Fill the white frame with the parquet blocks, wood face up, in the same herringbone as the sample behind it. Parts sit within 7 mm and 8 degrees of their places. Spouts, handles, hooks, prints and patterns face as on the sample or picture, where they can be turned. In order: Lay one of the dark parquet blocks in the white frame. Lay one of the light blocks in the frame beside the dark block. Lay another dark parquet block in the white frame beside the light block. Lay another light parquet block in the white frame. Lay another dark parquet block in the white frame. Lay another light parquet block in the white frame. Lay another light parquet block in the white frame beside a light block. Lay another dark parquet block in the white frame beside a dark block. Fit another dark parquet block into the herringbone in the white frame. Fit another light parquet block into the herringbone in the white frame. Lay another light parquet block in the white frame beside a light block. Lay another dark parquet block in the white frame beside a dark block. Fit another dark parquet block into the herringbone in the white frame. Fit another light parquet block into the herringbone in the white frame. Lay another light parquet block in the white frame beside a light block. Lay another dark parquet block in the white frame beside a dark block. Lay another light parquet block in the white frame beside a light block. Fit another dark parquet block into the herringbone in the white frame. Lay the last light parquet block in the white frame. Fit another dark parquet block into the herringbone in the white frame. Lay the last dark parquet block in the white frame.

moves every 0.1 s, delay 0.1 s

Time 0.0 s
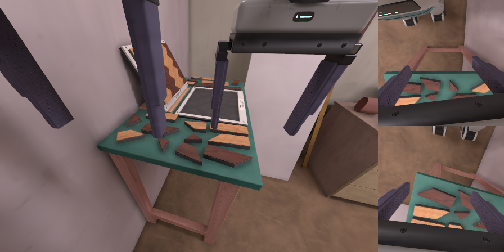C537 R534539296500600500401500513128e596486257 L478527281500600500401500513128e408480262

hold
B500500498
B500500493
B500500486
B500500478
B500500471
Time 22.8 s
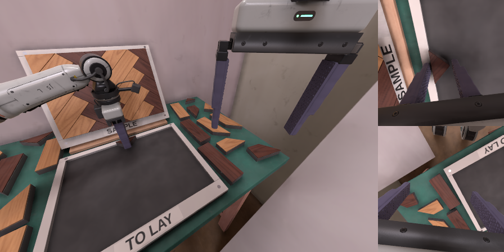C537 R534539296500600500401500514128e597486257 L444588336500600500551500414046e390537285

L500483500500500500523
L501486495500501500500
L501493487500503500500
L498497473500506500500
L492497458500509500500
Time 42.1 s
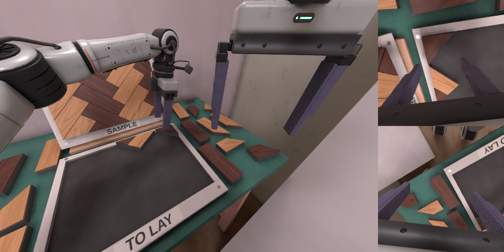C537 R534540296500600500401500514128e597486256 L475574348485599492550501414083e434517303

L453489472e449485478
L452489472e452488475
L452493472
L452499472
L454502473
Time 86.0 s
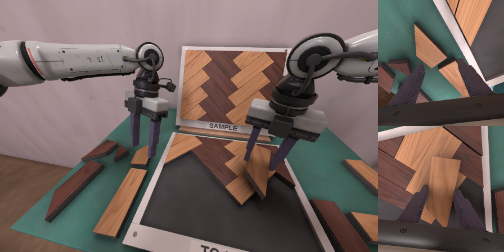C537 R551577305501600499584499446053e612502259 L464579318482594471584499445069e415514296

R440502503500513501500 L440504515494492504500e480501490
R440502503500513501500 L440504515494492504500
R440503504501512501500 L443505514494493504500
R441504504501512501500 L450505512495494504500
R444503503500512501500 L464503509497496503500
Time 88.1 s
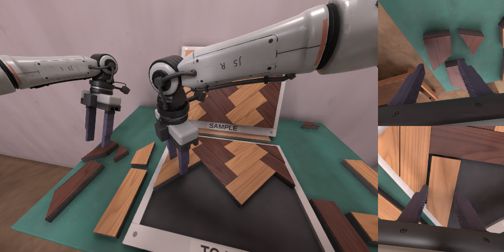C537 R496586309500600500556500417053e562500279 L422582328481587454592500461069e403518291

R500502504
R500501502500500500510
R500501501500500500508
hold
hold
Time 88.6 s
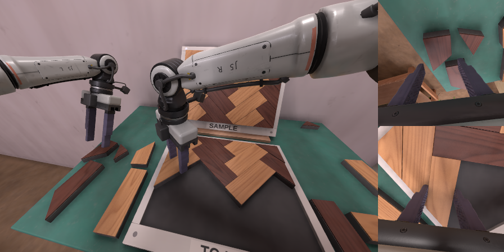C537 R495587311500600500556500417053e561501280 L422582328481587454592500461069e403518291

R500500500 L500500499500499500500
R500496500 L502497494501499499500
R501491499 L505494487503498498500
R507488495500497500500 L511494475507497498500
R515488489500492500508 L516495465509496497500e469493470
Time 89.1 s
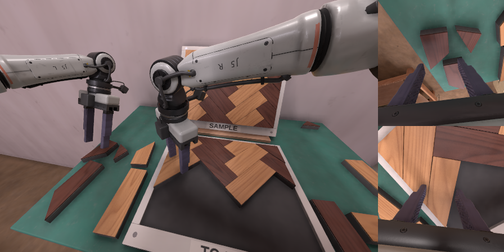C537 R496585311500600500556500417061e562500279 L423581325483588456593500463069e400518289

R528491480500485500500 L521495461511494496500
R541495472500479500500 L526496460511493495500
R549496467500475500500 L531498461511494496500
R553496465499473499500e555495478 L534501464512494496500
R555497466499473499500 L537504467512494496500
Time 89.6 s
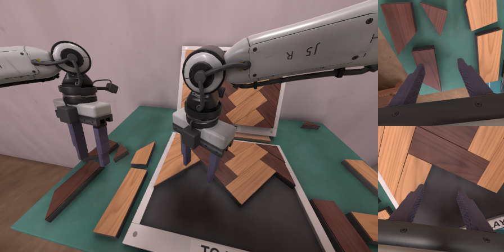C537 R513581299499600501579501439069e583496273 L436578305492596474596501472069e385516273

R556498466499473499500 L538507470511494496500
R557498467499473499500 L539509475510494497500e506488501
R557498468499473499500 L537509480509495498500
R558499469499472499500 L528506487507496498500
R558499470499472499500 L517504493504498498500
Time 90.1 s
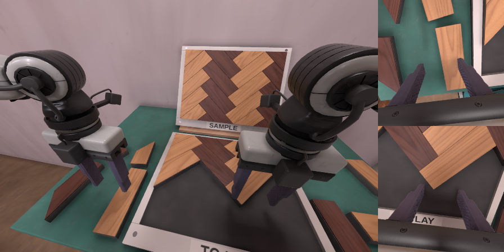C537 R544579280499600501599501487069e615501255 L456582289498600496598501483069e385512271

R558500471499473499500e545536443 L508502497502499499500
R559501472499473499500e537541438
R560501473499473499500
R560502474499473499500
R561503475499472498500
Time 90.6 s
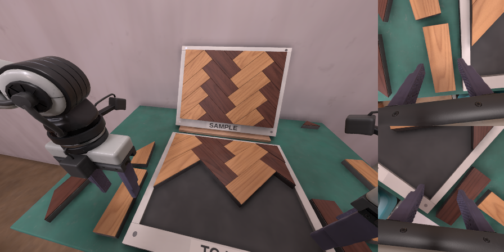C537 R576579264499600501592501539069e639525222 L461583287500600500599500485069e388510273

R559504476499473498500
R545503482499480499500
R531503488499487499500e494513473
R525502492499489498500e495501476
R524502491499490498500e494499479
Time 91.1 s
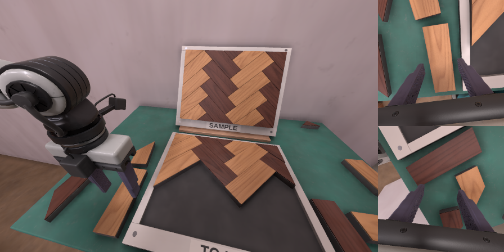C537 R603581254499600501568500573069e639547196 L461583287500600500599500485069e388510273

R524502491500490499500e493502479
R533502489500486500500e490501474
R544503486500481500500e487499469
R541504486500482499500e488496473
R528502490500488499500e492494483
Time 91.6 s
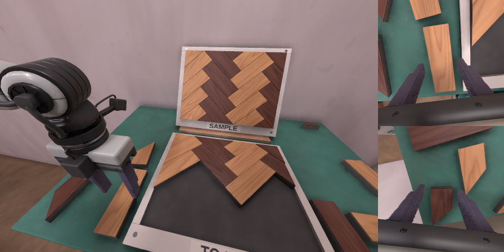C537 R620583248499600500547500588069e634548181 L461584287500600500599500485069e388510273

R514500496500493499500e496493492
Re499497499
R501501500
hold
hold
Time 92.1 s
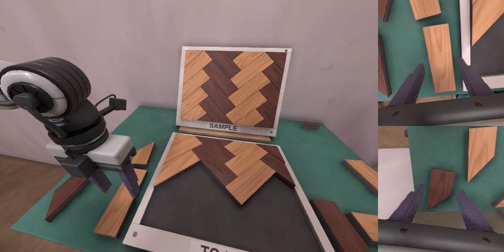C537 R628583245500600500535500594069e631546176 L461583287500600500599500485069e388510273

R500502501
R500506501e499496498
R500510500e497495495
R500511499e496494493
R500510500e496492492
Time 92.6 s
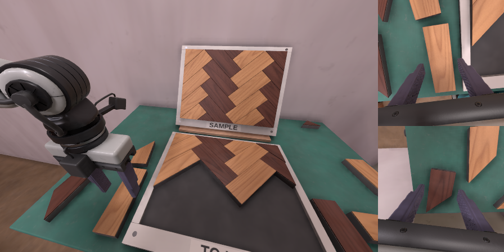C537 R628585245500600500535500594069e631544175 L461583287500600500599500485069e388509272

R500510500e497494495
R500507500e498496497
R500504500500500500460e500495498
R500501500500500500460e499496499
R500500500500500500460
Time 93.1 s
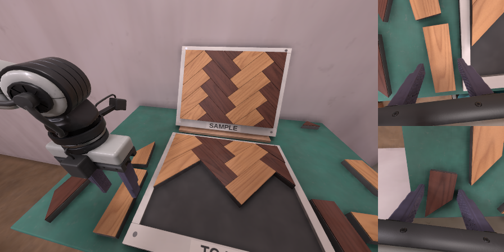C537 R628590245500600500535500594069e629541172 L461583287500600500599500485069e388510273

R500500500500500500460
R500500500500500500490
R500497500500500500490
R500492500500500500490e500496501
R500485500e500492501
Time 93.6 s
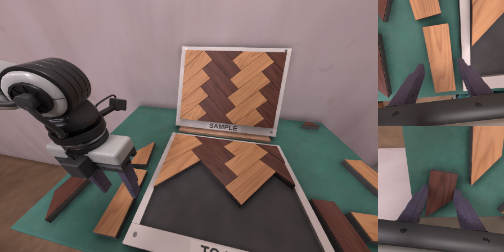C537 R628590245500600500535500594053e629541172 L461584287500600500599500485069e388510273

R500480500e501489502
R494480500500501500500e501489503
R485483501500503500500e501488503
R470488504500507500500
R454492508500511500500
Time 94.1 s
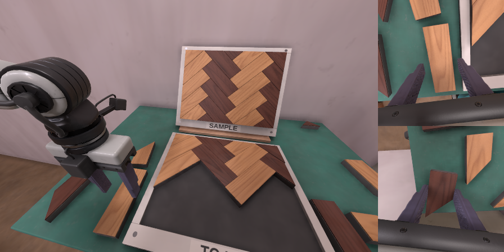C537 R624580245500600500539500592053e630535174 L461583287500600500599500485069e388510273

R444494514500513500500
R440496521500514501500
R443498528500514502500
R447499533500514502500
R451501539500514501500e501515598 Le500501500
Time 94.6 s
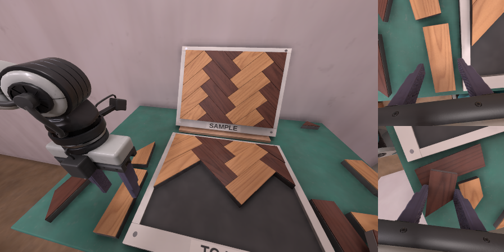C537 R593577256501600500561500579053e640537200 L461583287500600500599500485069e388510273

R456503547500515501500e489503588 Le500501500
R462504551501515500500e482491569
R469506552501514500500e482481550
R478505545501511501500e484482534
R488503531502508501500e489489519
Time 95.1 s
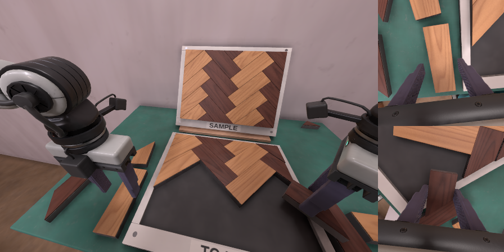C537 R572579282501600498579500561053e634536245 L461583287500600500599500485069e388509273

R495502517e495492507
R499501507
hold
R501500500500501500500
hold
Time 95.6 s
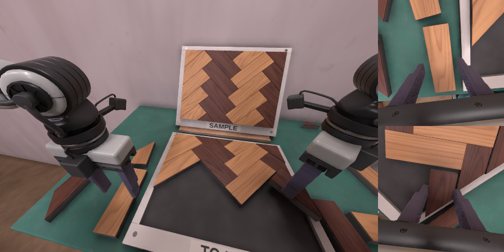C537 R570580288500600500582500557053e631533250 L461583287500600500599500485069e388510273

hold
R500503501
R500507502
R500509502
R501509501
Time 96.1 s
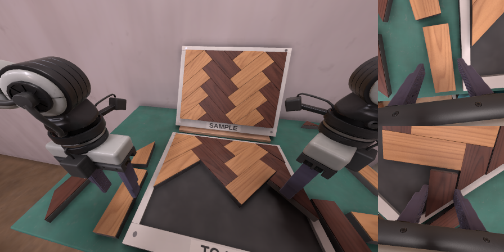C537 R570582289500600500583500556053e631534250 L461583287500600500599500485069e388510273

R502509502
R502509504
R502507505
R502504504
hold
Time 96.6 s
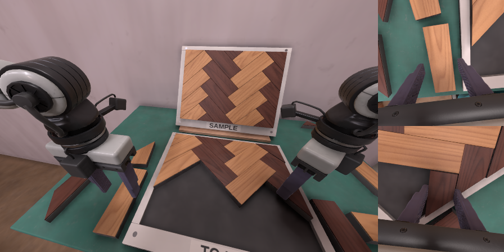C537 R571587291500600500583500556053e632536250 L461583287500600500599500485069e388510273

R501500501500500500510
R501500501500500500508
hold
hold
hold
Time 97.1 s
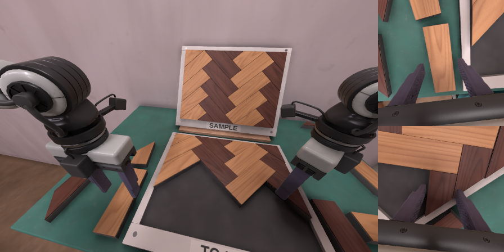C537 R571587291500600500583500556063e632536250 L461583287500600500599500485069e388510273

R500495500
R500490499
R504488493498501498500
R510487484495503497460
R521489470491506495460e506487485
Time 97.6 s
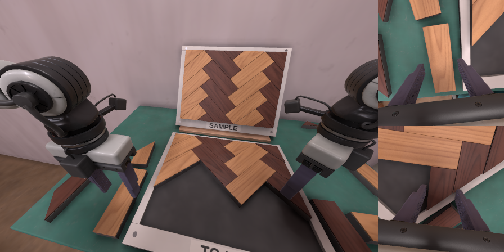C537 R573583289502600498583500555051e631535250 L461583287500600500599500485069e388510273

R529494457487509492473e509483477
R532499452485510492500e510488473
R530504454485510493500e509495474
R523505466489507495500
R514504479493504496500
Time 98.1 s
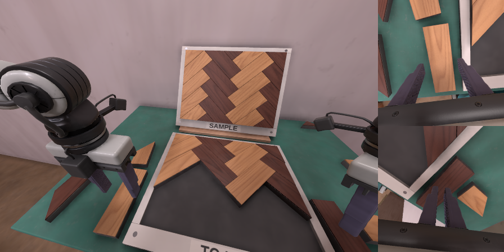C537 R588582266511596473592500540013e636529238 L461583287500600500599500485069e388510273

R506502490496502498500
R502501497
hold
R500500500
hold
R499503501
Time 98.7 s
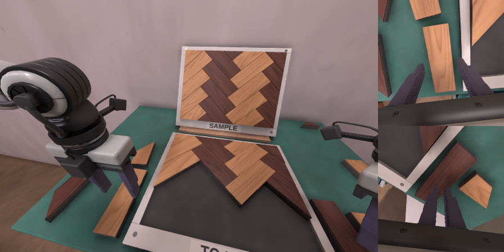C537 R590582262513594469592500538013e637531234 L461583287500600500599500485069e388510273

R500508501
R500511500
R500511500
R500509500
R500507500
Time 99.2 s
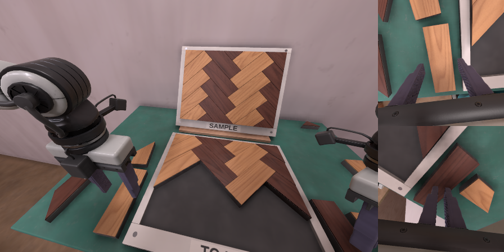C537 R590587263513594469592500538013e637532234 L461583287500600500599500485069e388510273

R500505500
R500503499
R500502496
R500502491
R501502482499500500500
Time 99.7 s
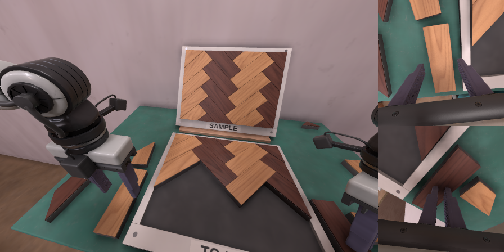C537 R590589262513594469592500538013e638533234 L461583287500600500599500485069e388510273

R502502477
R502502480
R501501486
R501497492
R500491496499501500540
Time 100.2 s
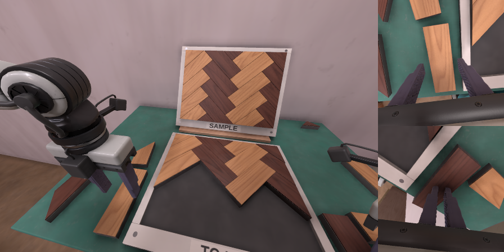C537 R591589254513594469592500538013e639534227 L461583287500600500599500485069e388510273

R494484499500504500540
R485481499502508501540 L500500500
R473485498505514501540
R468492498507520501540e498488504
R493500504508524502535
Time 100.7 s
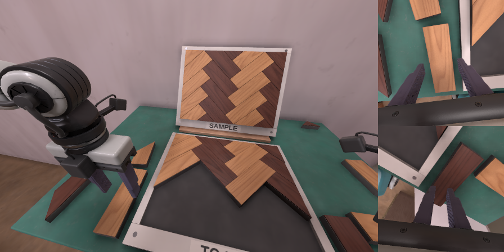C537 R584581252508595471597499526034e639531229 L461583287500600500599500485069e388510273

R521505510508523502500
R527506509506517501500
R518505505503511500500
R508502503502505499500
hold
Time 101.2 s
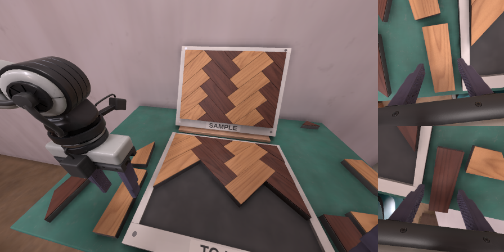C537 R589582256497598482600501490069e641536215 L461583287500600500599500485069e388510273

R501500500
hold
R500501500
R500504498
R500507496
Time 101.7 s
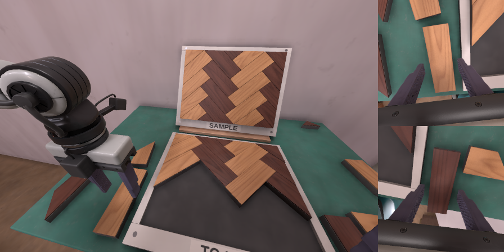C537 R590583256498599483599500489069e641536215 L461583287500600500599500485069e388510273

R499510496
R499512498
R500511499
R500509499
R500506500
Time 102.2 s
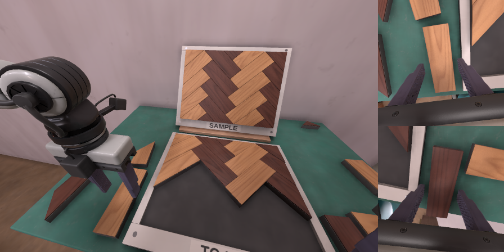C537 R590588254498599483599500489069e641538212 L461583287500600500599500485069e388510273

R500503500500500500460
R500501500500500500460
R500500500500500500460
hold
hold
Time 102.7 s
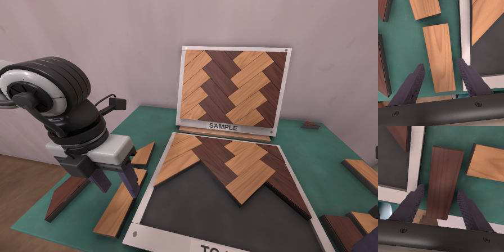C537 R590590254498598483599500489066e641538212 L461583287500600500599500485069e388510273

R500500501500500500460
R500499501500500500490
R500495500500500500490
R500490500500500500490
R500484500
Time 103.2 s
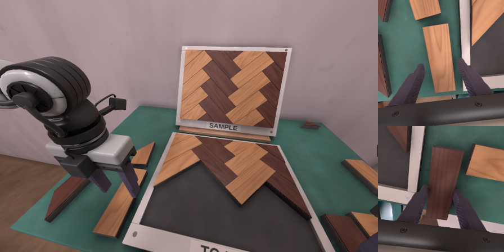C537 R590588254498599483599500489053e641538212 L461583287500600500599500485069e388510273

R499480500
R492480504500498500500
R483484509499495500500
R469489517499491500500
R455492524500487500500e485471559
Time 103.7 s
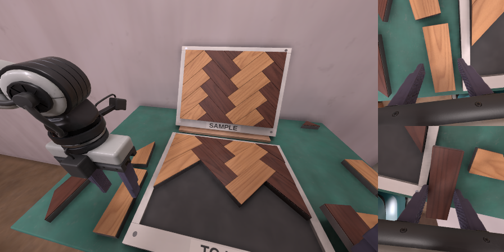C537 R584579257499598482600500495053e640533220 L461583287500600500599500485069e388510273

R446494528500484500500e475469568
R442495529501484501500e464474569
R440498530501483501500e457479565
R440500531500483501500e450483559
R440503531500483501500e446489552
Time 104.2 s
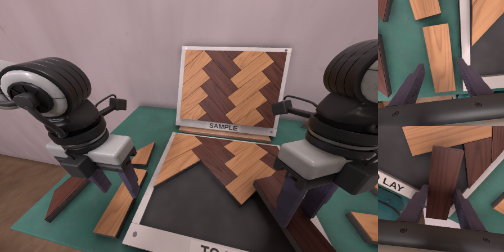C537 R553576273506598483597499526053e623518257 L461583287500600500599501485069e388509273

R441504531501483501500
R445505530501484501500
R450506527501486502500
R464505520501489502500
R478503513501493501500
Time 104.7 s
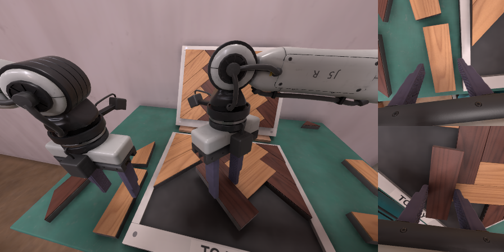C537 R524579288510598484585500553053e592516280 L461583287500600500599500485069e388509273

R491502507
R498501502
hold
hold
R500502502
